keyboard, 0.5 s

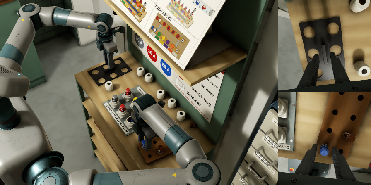R 14 1157 686, 0 100 0, 55 0 -84, 40. L -161 1147 1145, 1 100 0, 54 0 -84, 30. Base. Camera 1202, -1 77 64, 100 1 0

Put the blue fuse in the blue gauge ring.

R> r4 x40
